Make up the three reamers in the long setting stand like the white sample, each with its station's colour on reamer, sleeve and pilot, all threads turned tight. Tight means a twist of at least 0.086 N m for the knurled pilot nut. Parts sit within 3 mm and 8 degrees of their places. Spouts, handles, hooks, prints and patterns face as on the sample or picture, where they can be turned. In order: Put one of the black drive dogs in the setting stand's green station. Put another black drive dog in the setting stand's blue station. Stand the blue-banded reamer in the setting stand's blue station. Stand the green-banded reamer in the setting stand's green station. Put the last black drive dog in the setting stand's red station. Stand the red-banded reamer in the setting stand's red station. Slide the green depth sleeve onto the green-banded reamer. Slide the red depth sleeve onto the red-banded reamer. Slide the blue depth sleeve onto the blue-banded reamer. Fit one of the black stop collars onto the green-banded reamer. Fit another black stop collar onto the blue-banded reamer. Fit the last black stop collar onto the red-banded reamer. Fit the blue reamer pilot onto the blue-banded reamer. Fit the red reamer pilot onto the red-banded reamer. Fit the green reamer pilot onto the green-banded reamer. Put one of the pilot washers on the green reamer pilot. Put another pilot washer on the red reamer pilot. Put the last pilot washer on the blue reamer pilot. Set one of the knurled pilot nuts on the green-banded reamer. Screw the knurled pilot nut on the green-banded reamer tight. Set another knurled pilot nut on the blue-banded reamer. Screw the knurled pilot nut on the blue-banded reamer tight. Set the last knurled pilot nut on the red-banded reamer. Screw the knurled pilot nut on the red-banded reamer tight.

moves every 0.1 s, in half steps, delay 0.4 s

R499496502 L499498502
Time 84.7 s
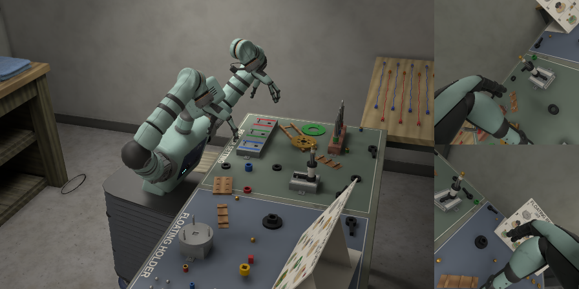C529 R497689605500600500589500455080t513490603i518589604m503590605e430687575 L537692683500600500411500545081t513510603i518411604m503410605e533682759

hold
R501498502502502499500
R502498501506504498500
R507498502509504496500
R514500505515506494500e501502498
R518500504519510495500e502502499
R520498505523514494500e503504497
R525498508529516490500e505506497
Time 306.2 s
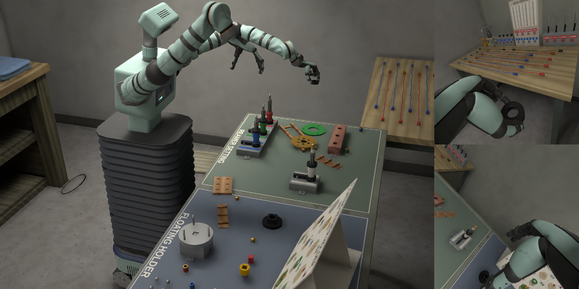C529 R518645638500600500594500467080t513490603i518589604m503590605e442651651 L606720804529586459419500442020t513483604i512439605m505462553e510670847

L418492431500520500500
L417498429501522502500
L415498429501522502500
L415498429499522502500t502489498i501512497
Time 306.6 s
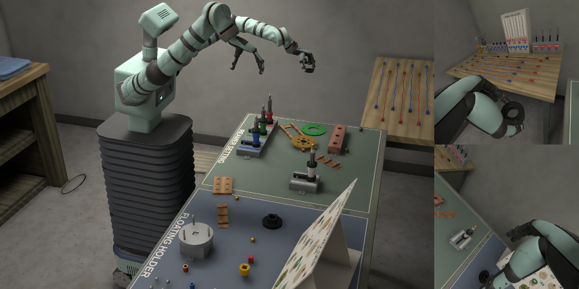C529 R518645638500600500594500467080t513490603i518589604m503590605e442651651 L596706795525586457414500450020t513483604i512439605m505462553e506664850

L415500429499520502500e501486487
L415500429500520500500e504484482
L417498429500522500500e507486478
L420498432501522502500
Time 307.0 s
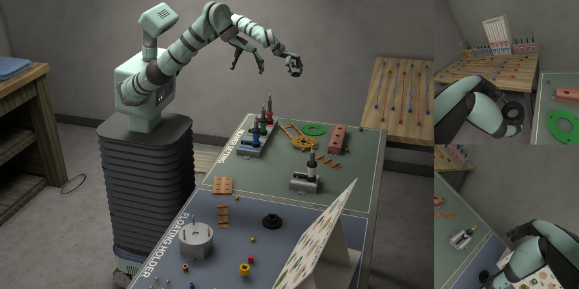C529 R519645638500600500594500467080t513490603i518589604m503590605e443651651 L576705778518587453406501465020t513483604i512439605m505462553e503661852

L428502440501518502500
L450520459498512501500
L472540479498508501500
L488530493
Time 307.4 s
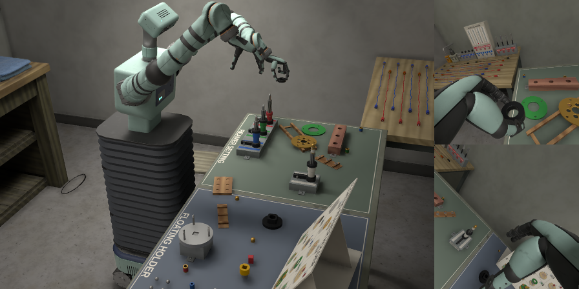C529 R518645638500600500594500466080t513490603i518589604m503590605e443651651 L558706762510587451402501480020t514483604i512439605m505462553e504658848

hold
L497498503t499489498
hold
hold
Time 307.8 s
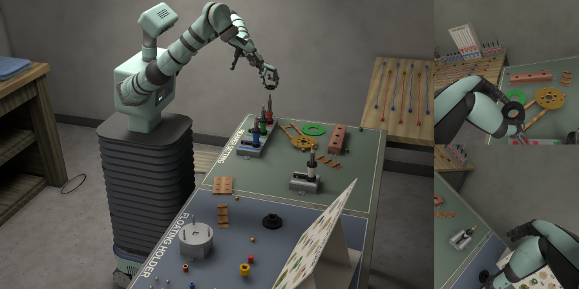C529 R518645638500600500594500467080t513490603i518589604m503590605e443651651 L549712754506587451401500488020t514483604i512439605m505462553e506659845

hold
hold
L501498504
hold
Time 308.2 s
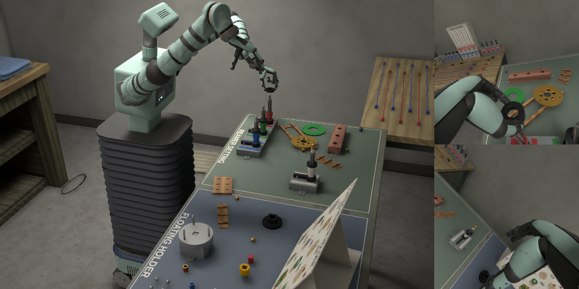C529 R518645638500600500594500467080t513490603i518589604m503590605e442650651 L549712754506587450401500488020t513483604i512439605m505462553e506659845

hold
L496496501
hold
L496500501
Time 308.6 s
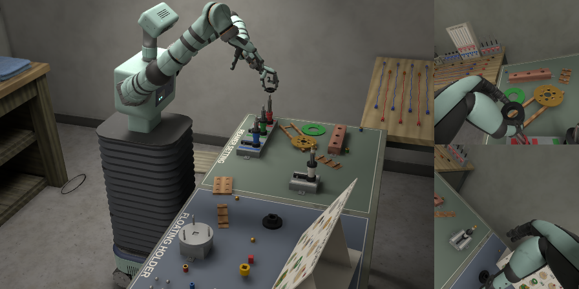C529 R518645638500600500594500467080t513490603i518589604m503590605e442651651 L550712754506587450401500488020t513484604i512439605m505462553e506660845

L497506503
L497510503
L497510503
L497510503
L496514501
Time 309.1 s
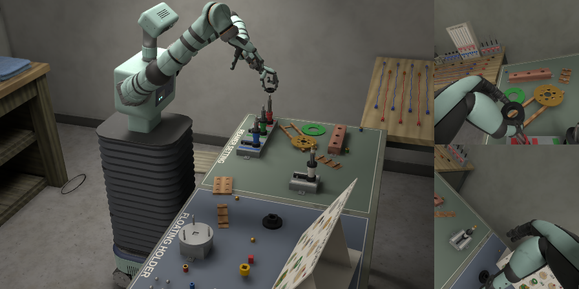C529 R518645638500600500594500467080t513490603i518589604m503590605e442651651 L549713754506587450401500488020t513484604i512439605m505462553e506660845

L498518501
L499522502
L499522502
L498522501
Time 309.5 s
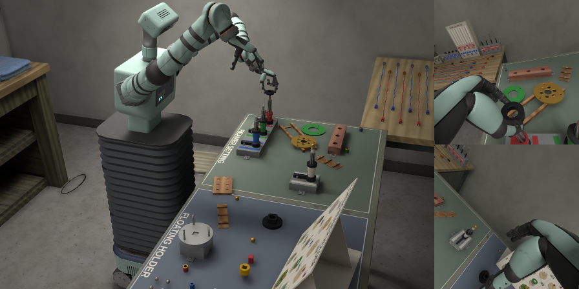C529 R518645638500600500594500467080t513490603i518589604m503590605e442651651 L549716755506587450401500488020t513484604i512439605m505462553e507661845

L496520501
L496518501
L498522501
L498532501e510516491
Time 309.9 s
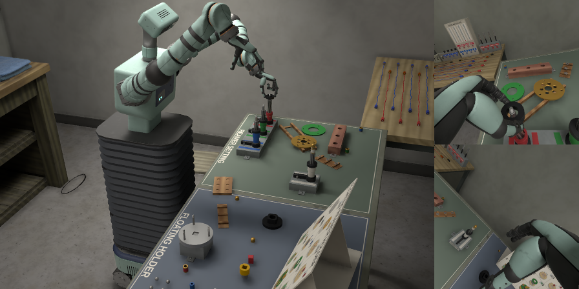C529 R518645638500600500594500467080t513490603i518589604m503590605e442651651 L549721755506587450401500488020t513484604i512439605m505462553e508664845

L499542502e511516487
L499544502e512524491
L496540501e512524491
L496528501e509520496
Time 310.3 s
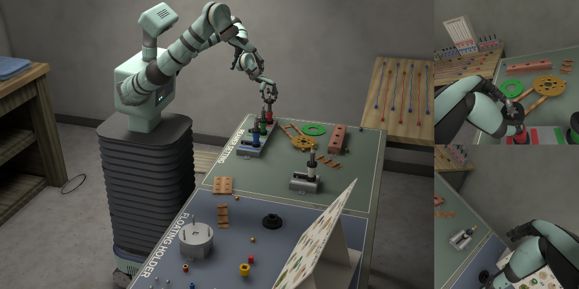C529 R518645638500600500594500467080t513490603i518589604m503590605e442651651 L549728755506587450401500488020t513484604i512439605m505462553e510667844

L499514502e505512497
hold
hold
hold
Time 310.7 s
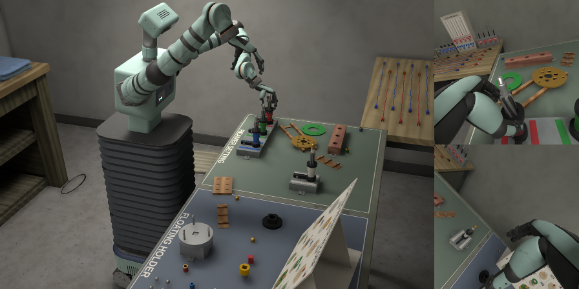C529 R519645638500600500594500467080t513490603i518589604m503590605e442650651 L549737755506587450401500489020t513484604i512439605m505462553e512671842

hold
Lt500494499i501506499
Lt499500500i500501500
Lt500501500i500499500
Lt500502500i500498500
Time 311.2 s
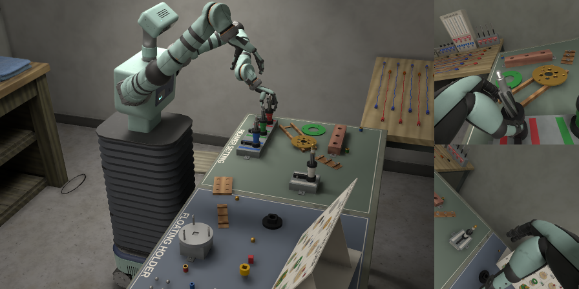C529 R518645638500600500594500467080t513490603i518589604m503590605e442650651 L549738755506587450401500489021t513484604i512439605m505462553e512672842

Lt500502500i500498500
Lt500503500i500497500
Lt500508500i500492500m500501504
Li500491500m500500505
Li501493500m500500506
Lm500500505
Lm500500504
Lm500500503
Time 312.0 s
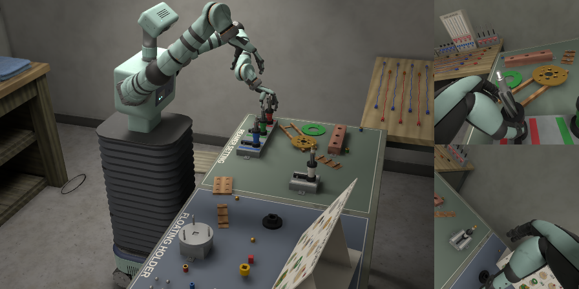C529 R518645638500600500594500467080t513490603i518589604m503590605e442650651 L549738755506587450401500488030t512490604i512432605m505463554e512672842

L498490501m500500502
L498476501
L498452501
L496428501
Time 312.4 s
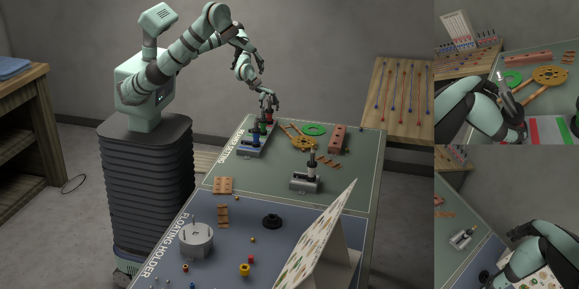C529 R518645638500600500594500467080t513490603i518589604m503590605e442650651 L549738755506587450401500489036t512494604i513428605m505463560e512672842

L496414501
L498412501
L502424506t500494500i500506500
L510448514500498500500t500489500i500511500
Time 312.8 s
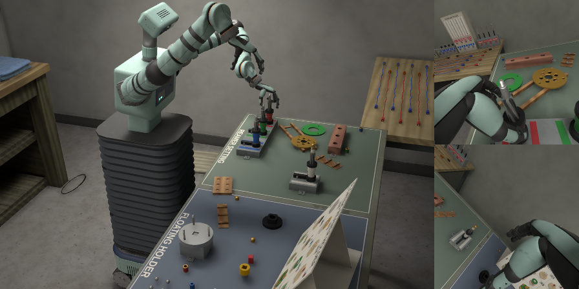C529 R519645638500600500594500467080t513490603i518589604m503590605e442650651 L549731755506587450401500488036t512494604i513428605m505463562e510667844

L525478531500496500500t501492500i501508500
L543508553502494499500t501500500i500501500e490510525
L555528568502494501500t500497500i500502500e491516527
L561534575502492501500i500505500
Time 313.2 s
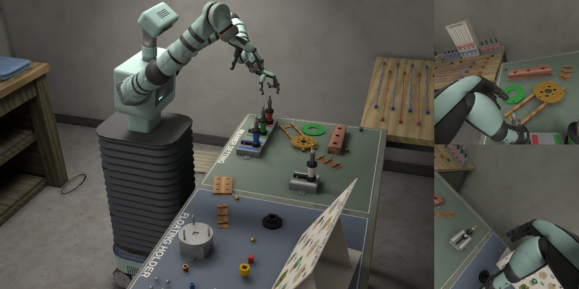C529 R518645638500600500594500467080t513490603i518589604m503590605e442650651 L549714756506587450401500488033t512492604i513430605m505463562e506661846

L562534579504492499500t501485498i502516497m500500498
L562536579504492499500t500498500i500501500m500500501
L562534577502490499500
L561534575502490499500
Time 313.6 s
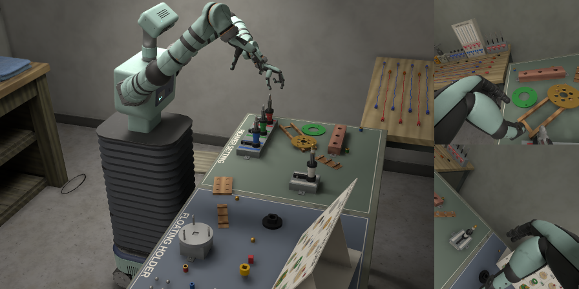C529 R518645638500600500594500467080t513490603i518589604m503590605e443651651 L560717767507587452401499484024t513486604i513436605m505463562e503664853

L561534575504492499500
L562534577504492499500e506518500
L562534577502492499500e507514496
L561534575502492499500
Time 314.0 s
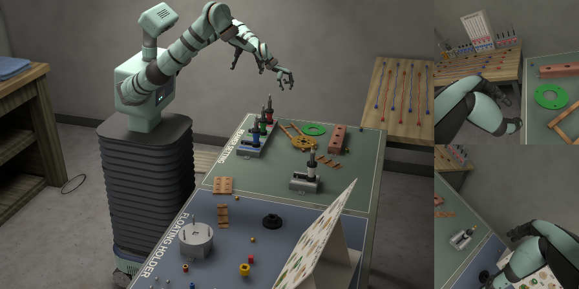C529 R518645638500600500594500467080t513490603i518589604m503590605e442651651 L574725785510588454403500478017t513482604i513440605m505463562e502669858

L561534575504490499500
L561532575504490499500
L561532575504492499500
L561532575504492499500
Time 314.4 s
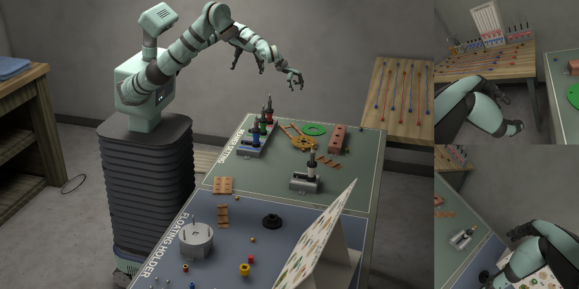C529 R518645638500600500594500467080t513490603i518589604m503590605e443651651 L588734802512589456404500472020t513483604i513438605m505463563e504673858

L552528563502492499500
L536520542502494499500
L519510524
L504500509500498500500
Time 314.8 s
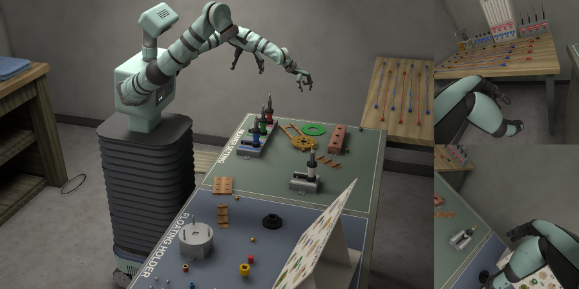C529 R518645638500600500594500467080t513490603i518589604m503590605e442651651 L602742818514590459406500467020t513483604i513438605m505463563e508681854

hold
hold
hold
hold
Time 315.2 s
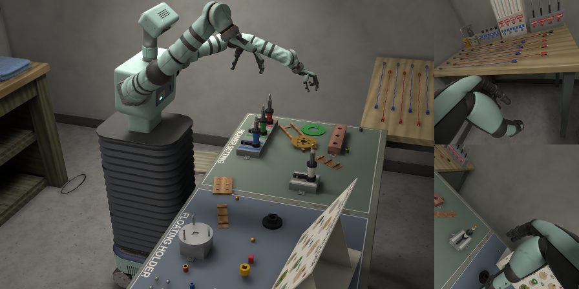C529 R519645638500600500594500467080t513490603i518589604m503590605e442651651 L609746827515591461407500464020t513483604i513438605m505463563e510686852

hold
L497496497
hold
hold
hold
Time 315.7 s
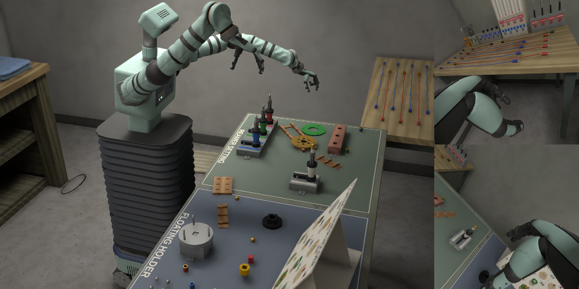C529 R519645638500600500594500467080t513490603i518589604m503590605e442651651 L609746827515591461407500463020t513483604i513438605m505463563e510686852

B503500497
B513498488
B526494476
B538491464
B546490456
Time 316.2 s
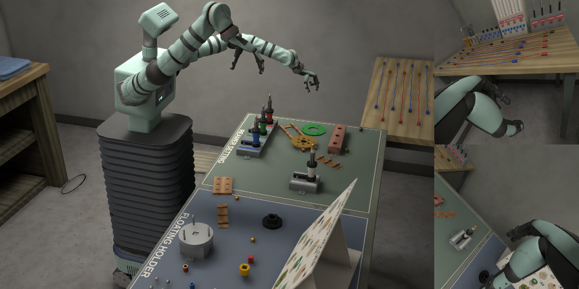C529 R518645638500600500594500466080t513490603i518589604m503590605e443651651 L609746827515591461407500463020t513483604i513438605m505463563e511686851

B550489452
B551488452
B546489457
B538492464
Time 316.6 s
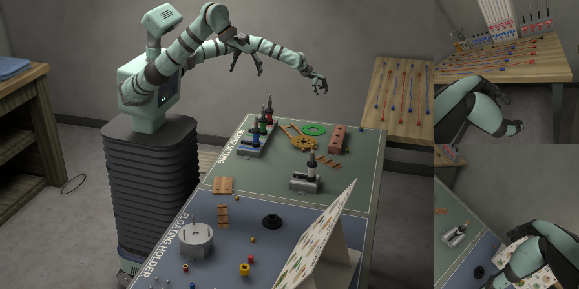C529 R517644627500600499592500460080t513490603i518589604m503590605e444651644 L621746809513590459405500469020t513483604i513438605m505463563e525687838

B526495474
B513497487
hold
hold
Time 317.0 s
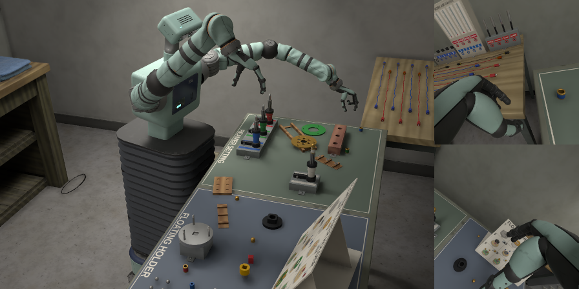C529 R517646596499600500585501447080t513490603i518589604m503590605e444651624 L647747760506591458401499484020t513483604i513438605m505463563e557686805

hold
L499500496
hold
hold
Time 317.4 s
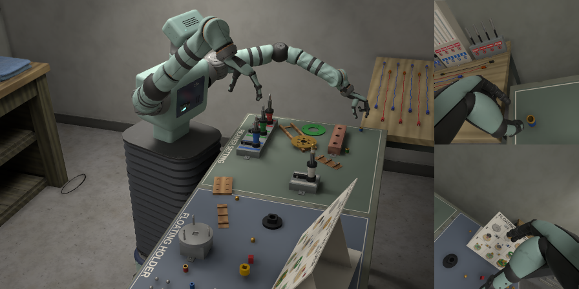C529 R514645590500600500583500444080t513490603i518589604m503590605e443650622 L650746750505591458401500488020t513483604i513438605m505463563e561686800

hold
hold
hold
L495506495
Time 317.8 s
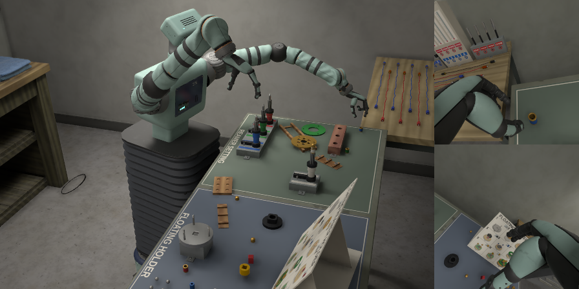C529 R515645590500600500583500444080t513490603i518589604m503590605e444651622 L650746750505591458401500488020t513483604i513438605m505463563e561686799

L496520486
L499530480
L498536478
L497532480
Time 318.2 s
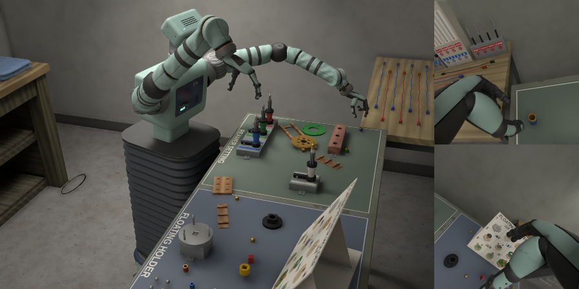C529 R514645591500600500583500444080t513490603i518589604m503590605e444651622 L650746750505591458401500488020t513483604i513438605m505463563e561686799

L496526485
L495520489
L496512493
L497506497
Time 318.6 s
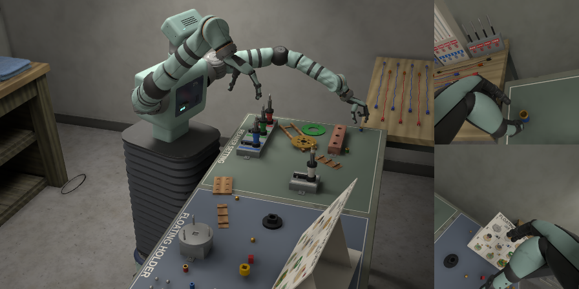C529 R515645590500600500583500444080t513490603i518589604m503590605e444651622 L650754745505591458401500488020t513483604i513438605m505463563e562691794

hold
hold
Lt500498500i500503500
Lt500496500i500505500
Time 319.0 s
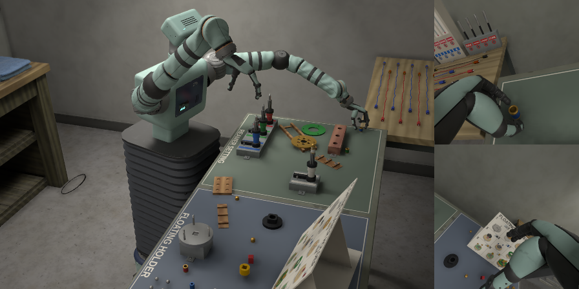C529 R514645591500600500583500444080t513490603i518589604m503590605e444651622 L650758743505591458401500488020t513483604i513438605m505463563e563694792

Lt500495500
Li500505500
Lt500496500i500505500
Lt500496500i500505500
Lt500496500i500505500
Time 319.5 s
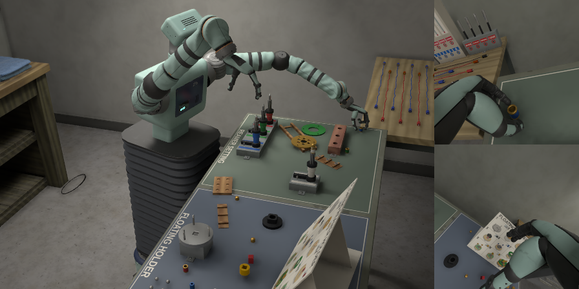C529 R514645591500600500583500444080t513490603i518589604m503590605e444651622 L650759743505591458401500488016t513481604i513442605m505463563e563694792

Lt500496500i500505500
Lt500496500i501505500
Lt500499500i500502500
Lt500495498i501505498m500500499
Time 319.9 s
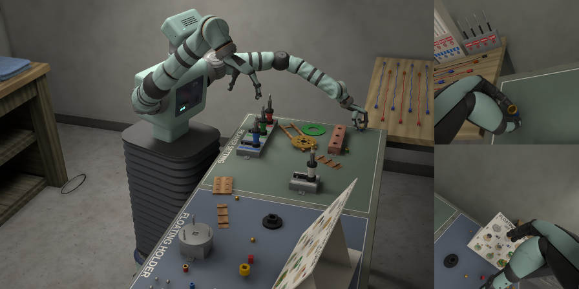C529 R514645591500600500583500444080t513490603i518589604m503590605e444651622 L650759743505591458401500488009t513476605i513447605m505463563e563694792

Lt500492497i501508497m500500497
hold
Lt501491498i501508498m500500497
Lm500500497
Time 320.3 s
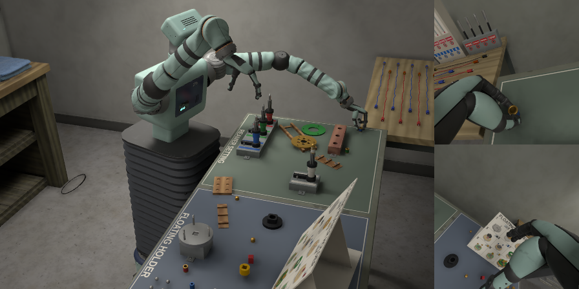C529 R514645591500600500583500444080t513490603i518589604m503590605e444651622 L650758743505591458401500488006t513475605i513450606m505463563e563694792

Li501508497
Lm500500497
L496494499
L496480499
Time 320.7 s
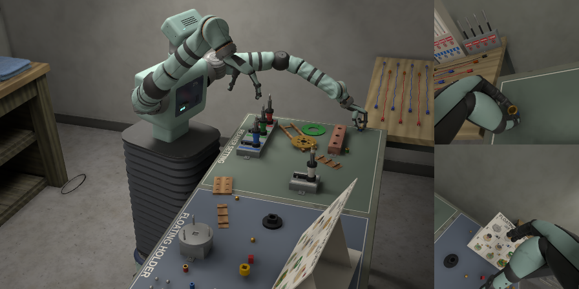C529 R514645591500600500583500444080t513490603i518589604m503590605e444651622 L650759743505591458401500488004t513474604i513450606m506463559e563694792

L496462501m500500498
L496438501
L496416499
L494406500m500500498
